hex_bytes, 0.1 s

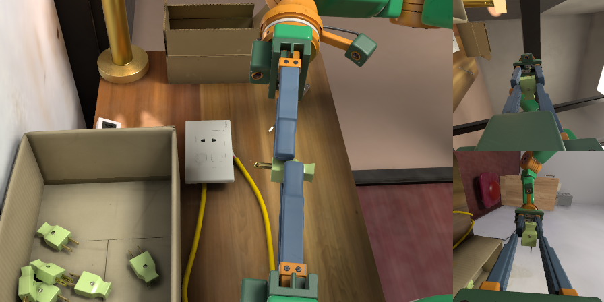R 60 410 349, -10 20 -98, -2 -98 -19, 36. L 67 415 322, 8 -20 98, -1 -98 -20, 25. Camera 642, 1 75 66, 100 -1 0

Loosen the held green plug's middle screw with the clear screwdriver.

8007F277A81E8167E28BF800800800800800800FFF
